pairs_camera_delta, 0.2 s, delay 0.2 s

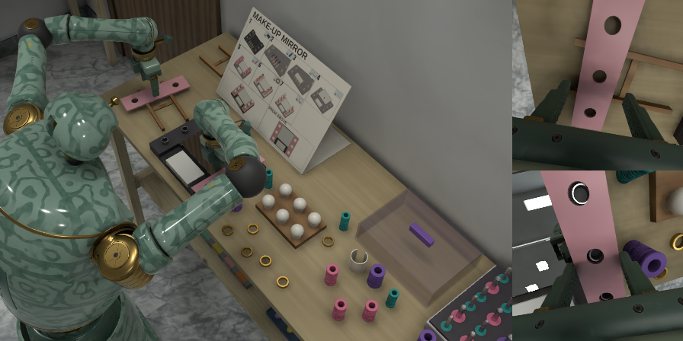R -87 10 1734, 12 73 68, 61 48 -63, 57. L -327 -266 1943, -1 62 79, 50 69 -53, 71. Base. Camera 1438, 0 -61 -79

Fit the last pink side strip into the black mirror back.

R: position x=+1 y=+5 z=+2 rotation rx=+0.5 ry=+0.4 rz=-0.3 grip=-9 | L: position x=+0 y=+21 z=+26 rotation rx=+0.1 ry=+0.2 rz=-0.1 | base forward=+0 left=+0 turn_left=+0.0
